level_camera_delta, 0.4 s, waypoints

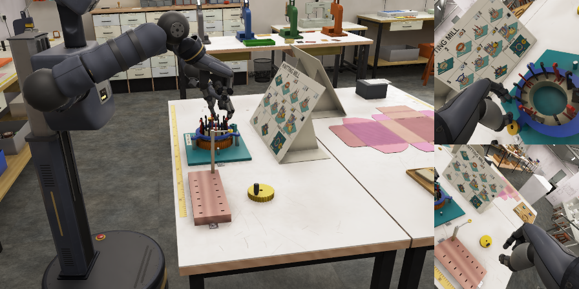R -12 311 950, 0 100 0, 92 0 39, 4, tips 15 33 125, 16 61 125, 6 43 74, -10 40 66, -21 39 59. L -5 548 1460, 0 100 0, -99 0 15, 27, tips 11 -29 123, 23 -72 125, 7 -71 125, -10 -41 66, -22 -39 60. Base. Camera 629, -1 41 91, 100 3 0

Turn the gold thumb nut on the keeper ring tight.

R499499500500500500501t500499500i499500500m500500500r500501499l500500499 L475502506500500500510t508511502i500500500m500500500r500500500l500500499 B500500499
